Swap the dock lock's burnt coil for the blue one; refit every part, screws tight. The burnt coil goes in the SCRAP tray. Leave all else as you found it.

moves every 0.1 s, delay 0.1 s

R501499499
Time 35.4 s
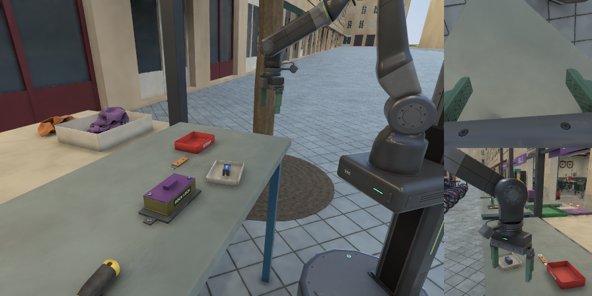C522 R545563503500600500530500405110e603448458

R500493494
R498484485500500501500
R497475474499498502500
R495469466497497503500
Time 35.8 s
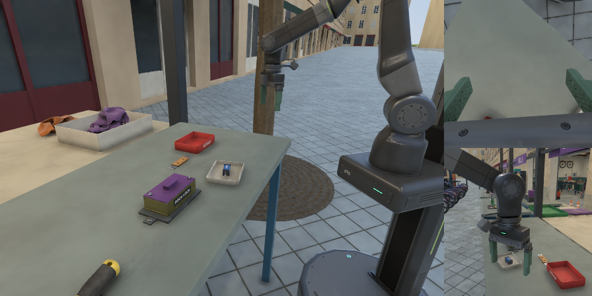C522 R544556497499600499531500405110e608446454

R493467460496496505500
R493468457495495507500
R493469455495494508500
R492471453494493508500
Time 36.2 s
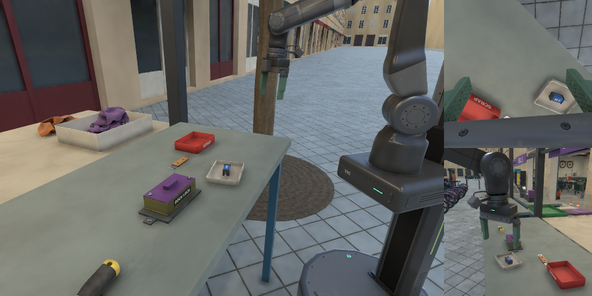C522 R540542479490599493538497408110e621442447

R491472452494492509500
R490473452494492510500
R490475451494492511500
R490476450494492511500
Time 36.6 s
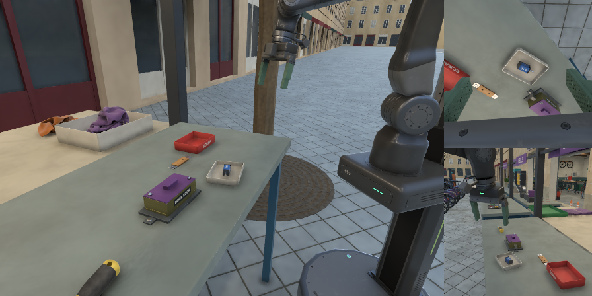C522 R536531458477596483549496413110e632441443

R490478449494492511500
R490480448494492512500
R490485450495493511500
R491491454496495508500
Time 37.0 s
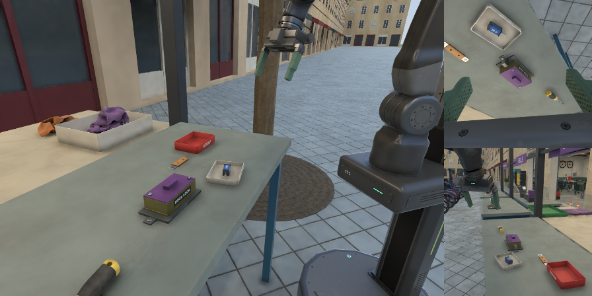C522 R532522436464589472559499419110e640440442

R494497467498497505500
R497499486
hold
hold
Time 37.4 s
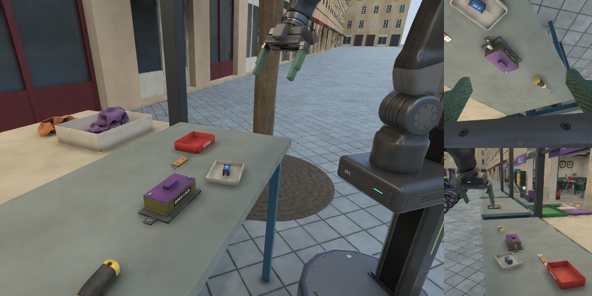C522 R530521427461587470561500421110e641440442

R500500500
B502503496
B508510487
B517519475
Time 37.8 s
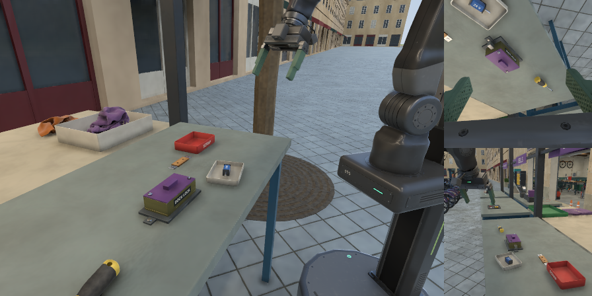C522 R529521428460587470560500420110e640440440

R499501497500500500500 B525528463
B531536452
B537541444
B541545439
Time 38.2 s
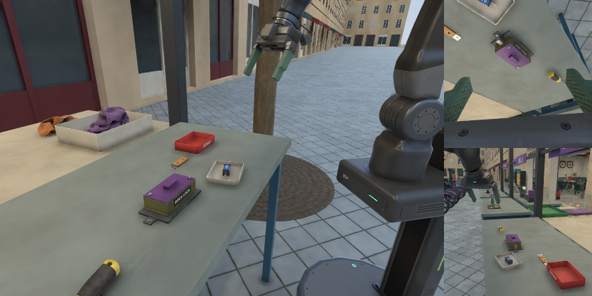C522 R519521427457587476548500413110e631440425

B542547437
B542546437
B541544439
B537541444
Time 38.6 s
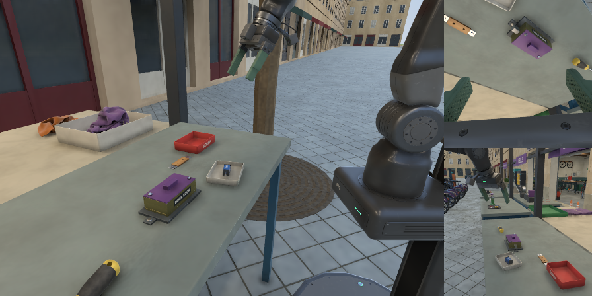C522 R507521428453587484533500406110e619440409

B531535451
B525528461
B517520473
B509511486
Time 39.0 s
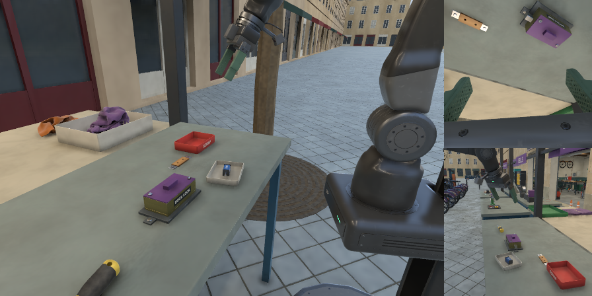C522 R496522431452587491519500402110e602440394

hold
hold
hold
hold
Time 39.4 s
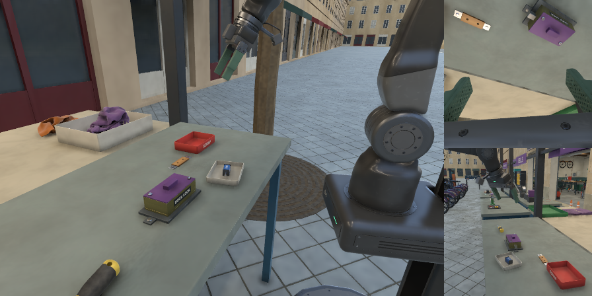C522 R496521432451587491518500402110e602440394

hold
R495502490499502499500
R489505479498505497500
R485510470495512493500
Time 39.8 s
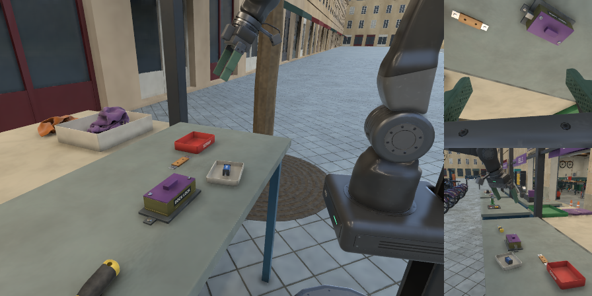C522 R494523427453588491515498401110e600440394

R483515465493518489500
R482520463493522486500
R483523463493525485500
R484525464493527485500
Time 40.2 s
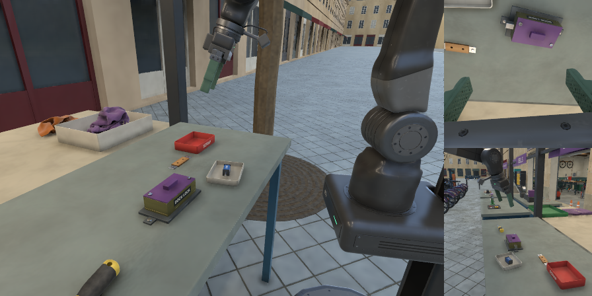C522 R486531411469595495481489402110e588441395

R484526465495528485500
R484528466496528486500
R485530467497526487500
R487533470499523489500
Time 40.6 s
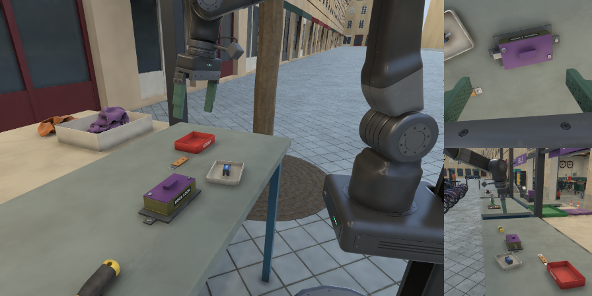C522 R479543396489599498441492420110e568445391

R488535472500520490500
R490534477500514493500
R493532484500508497500
R497519492500504499500
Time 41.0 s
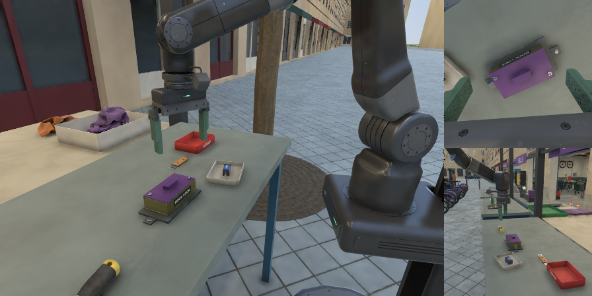C522 R474559386500600500424500435110e553451385

hold
hold
hold
hold
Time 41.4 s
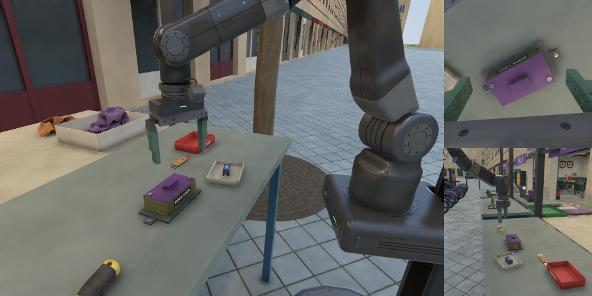C522 R473560386500600500424500436110e552452385

hold
R502499501
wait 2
R502499500
hold
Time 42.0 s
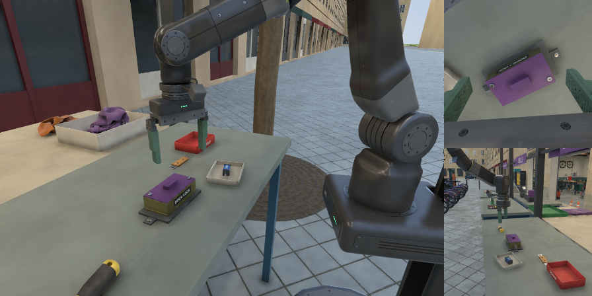C522 R474560386500600500424500435110e552452385

hold
R495501489498502501460
R488503477495506502460
R482506467489512503460
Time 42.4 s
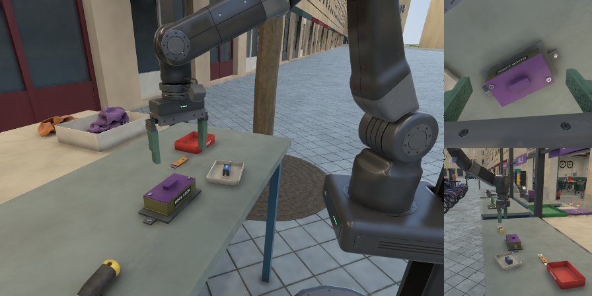C522 R472561382499600498422498437110e550453383

R479507462484517504500
R480509461481519503464
R481509462479520502500
R481510464479520500500
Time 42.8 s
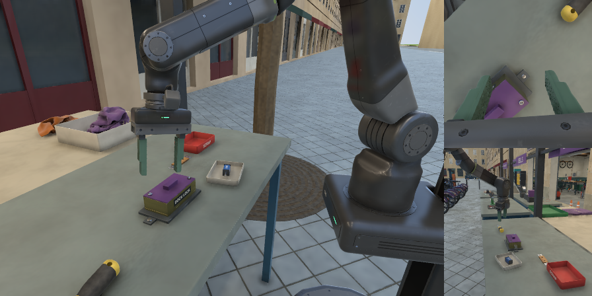C522 R464564368493598479411484457058e546455382

R482510466478520499500
R482511467477519498500
R483511468477519497500
R484513468477518495500
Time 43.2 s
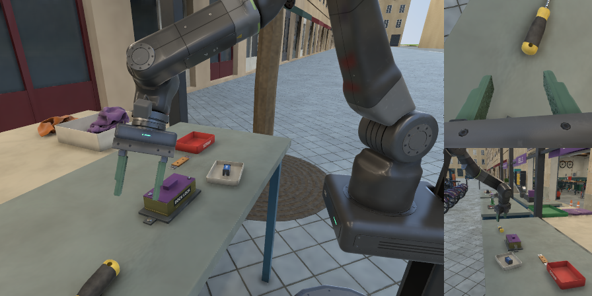C522 R455570351483585449402478496058e537461382

R484514469477516494500
R483518470476515493500
R485522472477514493500
R489525480484509495500
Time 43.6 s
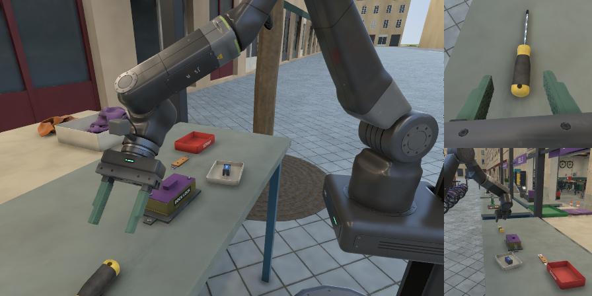C522 R447577337476565428404492526058e525471382

R494524489491505497500
R498514495495502499500
R501504499
hold
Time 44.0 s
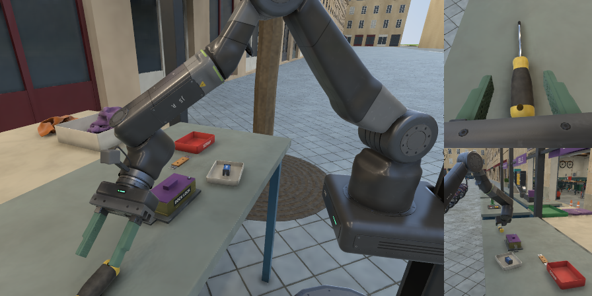C522 R444586332473557422405500532058e519478382

R501499501
R500502501
R500514501500501499500
R500526501500502499500
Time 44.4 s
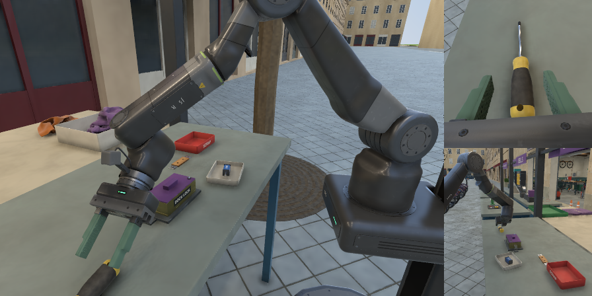C522 R444587332473557422405500533058e518479382

R499528501500503500500
R499522501
R501512501
hold
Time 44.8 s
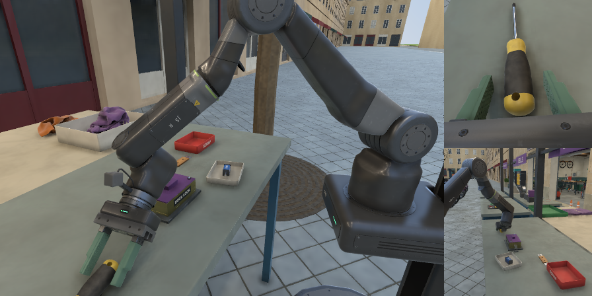C522 R444597332471557423406500535058e513485381

hold
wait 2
R501499500500500500460
R501499500500500500460
R501499501500500500460
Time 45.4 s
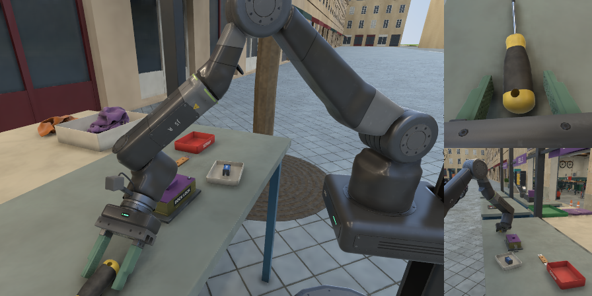C522 R444598332471557423406500535053e513485381

R501499501500500500460
R501499501500500500467
hold
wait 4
R501488499505501498500
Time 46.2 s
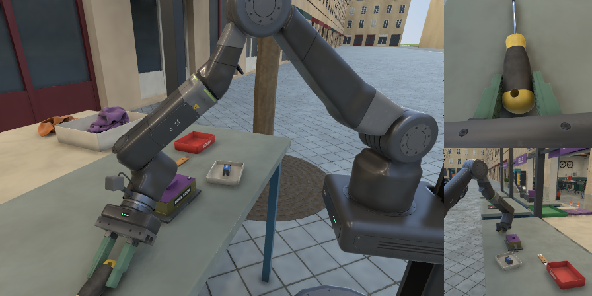C522 R444598332471557423406500535032e513485381

R502477498511501496500
R503469497515500495500
R503468497516499494500
R502466497518498494500
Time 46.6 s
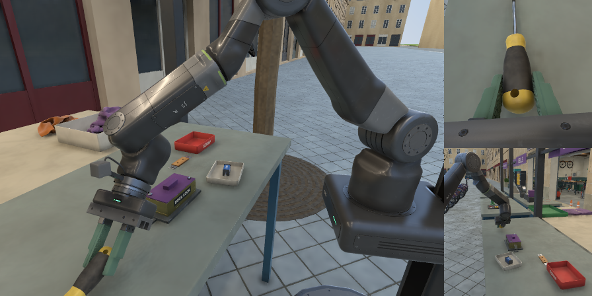C522 R444589331475571434407500536032e520477377

R502465497520496494500
R503465496522494493500
R503466497523492493500
R502468497524490494500
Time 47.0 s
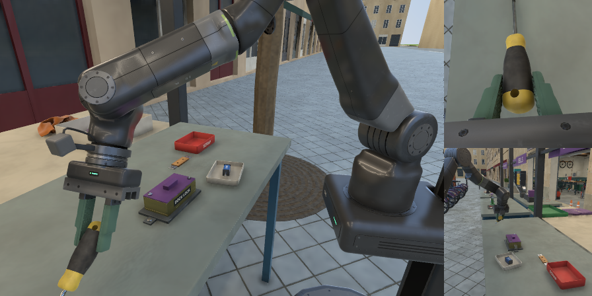C522 R445572330490592462404500527032e530470367

R503470498525488495500
R503474497526487496500
R503477497526486497500
R503482497526485498500
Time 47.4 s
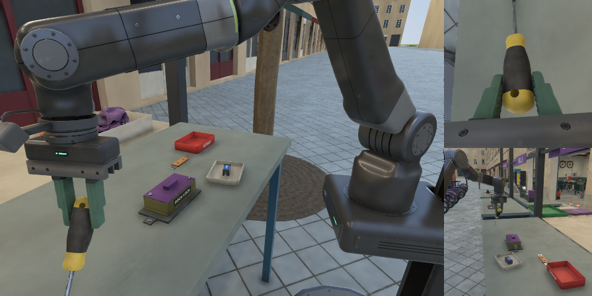C522 R446561328499600499400500508032e530475356

R503486498526485499500
R502491497525486501500
R502495497524488502500
R502498498523490503500
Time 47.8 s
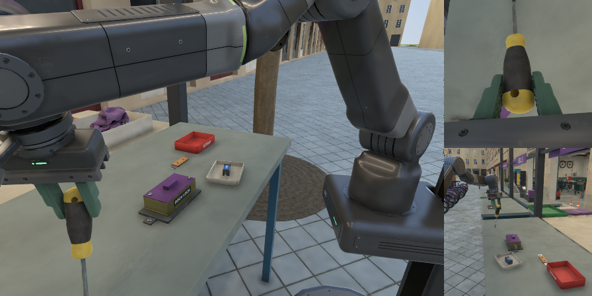C522 R446557327495593537401500487032e530482345

R502501498522492504500
R502503498520494504500
R502505498518495504500
R502506499515497504500
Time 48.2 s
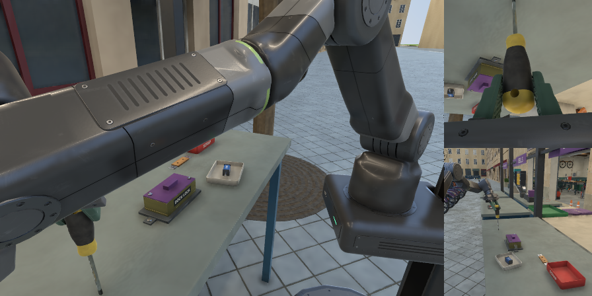C522 R446558326485577562403500477032e530490336

R502506499511499503500
R502505500499500500500
R501503500487500497500
R502503500481500495500
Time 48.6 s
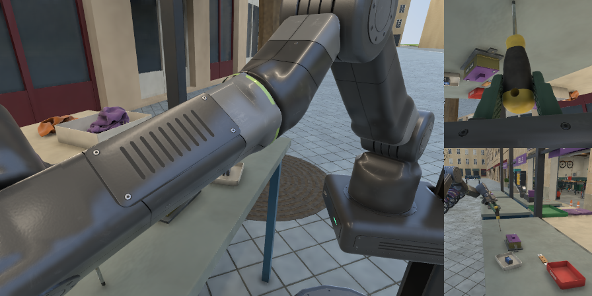C522 R447560325484576563403499476033e531490335

R501503500481500495500
R501503499481500495500
R502503499481500494500
R502503499481500494500
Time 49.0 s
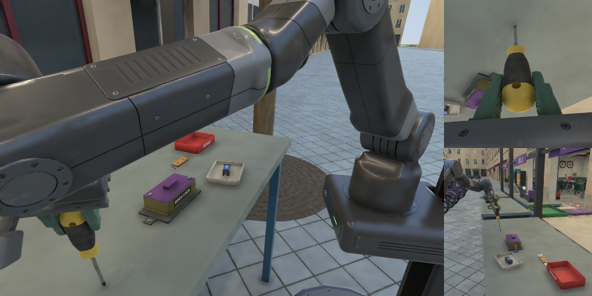C522 R447561324490591540403500476032e531483342

R502502499482500495500
R501502499488500497500
hold
hold
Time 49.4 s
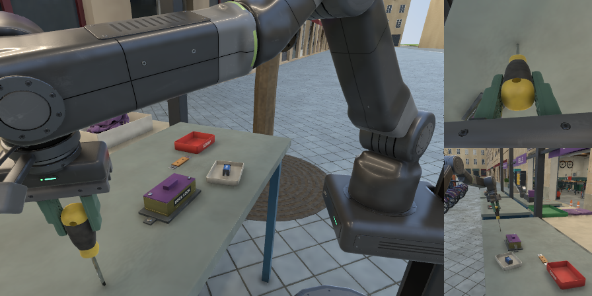C522 R447561324494597525403500476031e531480347

R501501500498500500500
hold
hold
R501497500
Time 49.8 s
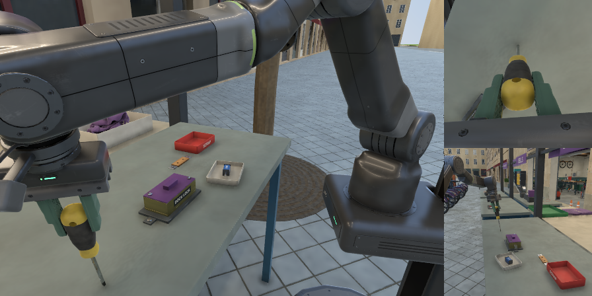C522 R447561324495597524403500476031e531480347

R501492501
R502485505499501501500
R503481511499503501500
R504478522498507501500
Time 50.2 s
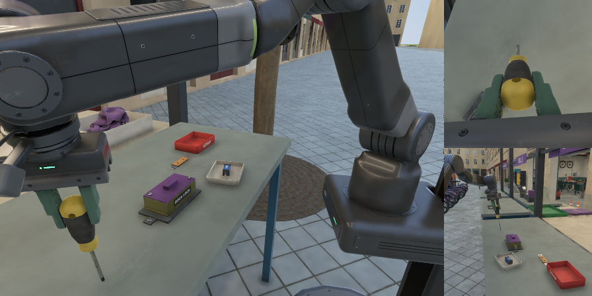C522 R447556326494597522402499478031e533477349

R504476535496512501500
R505475545495516502500
R506476551494518502500
R506478554494519502500
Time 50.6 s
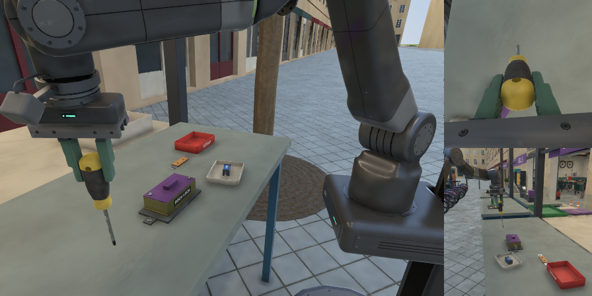C522 R449546344496599516400496500031e537467362

R505480555494520501500
R506483556494521501500
R506485556494521500500
R506486555495521500500
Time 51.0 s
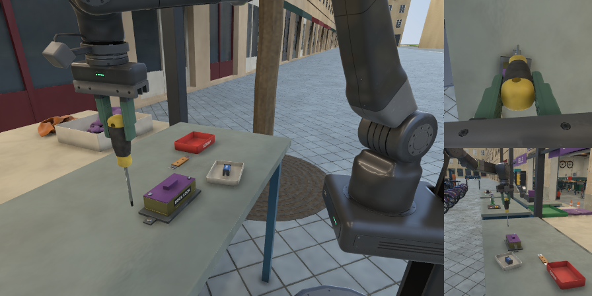C522 R451539368499600507405496532031e541459376

R506489552495519500500
R505496543496515499500
R504502531497510499500
R502504516499505500500
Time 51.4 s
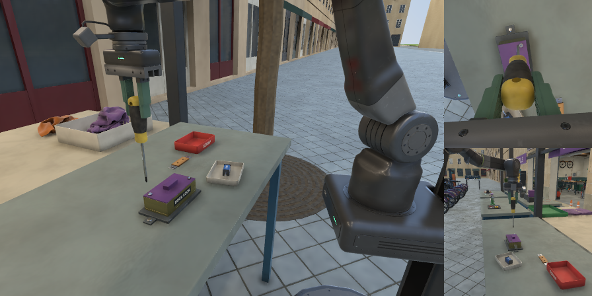C522 R453537387501600500415500553031e543457385

hold
hold
hold
R501509500500501500500
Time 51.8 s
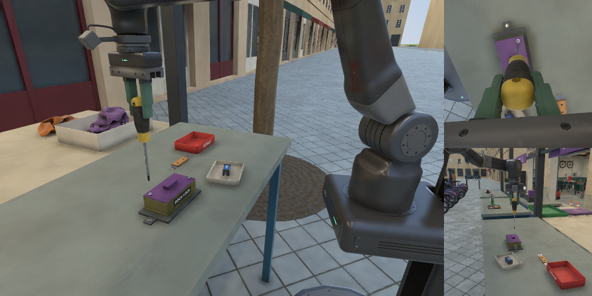C522 R453538388500600501416500554031e543457385

R501518500
R500519500
R501513500
R502508500
